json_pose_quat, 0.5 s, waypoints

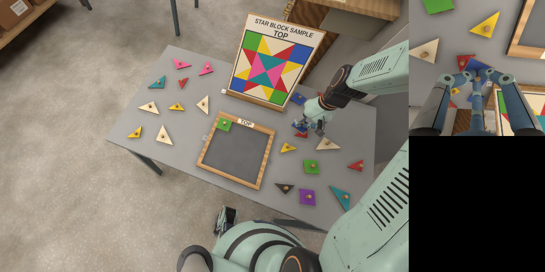R 464 -10 84, 4 1 -100, 41 91 2, 7, tips 0 -10 146, 10 5 146, -11 6 146. Base. Head 21 67. Camera 26 231 714, 37 14 -92, 36 -93 0
{"arm": {"position": [0.464, -0.010, 0.084], "rotation": [0.017, 0.210, 0.977, 0.008], "gripper": 0.007, "thumb": [0.000, -0.010, 0.146], "index": [0.010, 0.005, 0.146], "middle": [-0.011, 0.006, 0.146]}, "base": [0.000, 0.000, 0.000], "head": [0.366, 1.167]}

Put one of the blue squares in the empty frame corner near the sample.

{"arm": {"position": [0.391, 0.100, 0.076], "rotation": [0.015, 0.046, 0.999, 0.014], "gripper": 0.000, "thumb": [0.000, 0.000, 0.141], "index": [-0.002, -0.002, 0.138], "middle": [0.002, -0.001, 0.139]}}
